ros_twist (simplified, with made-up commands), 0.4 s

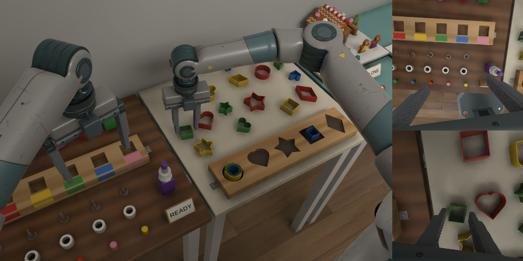R 679 -119 39, 0 0 -100, -44 -90 0, 50. L 594 196 253, 0 0 -100, 0 -100 0, 128. Base. Camera 147 314 865, 47 -42 -78, -65 -76 2

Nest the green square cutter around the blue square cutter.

right_twist: {linear: {x: 0.000, y: -0.001, z: -0.027}, angular: {x: 0.01, y: -0.01, z: 0.00}}
right_gripper: {position: 0.035}
left_twist: {linear: {x: 0.000, y: 0.000, z: 0.000}, angular: {x: 0.00, y: 0.00, z: 0.00}}
left_gripper: {position: 0.128}
cmd_vel: {linear: {x: 0.000, y: 0.000}, angular: {z: 0.000}}
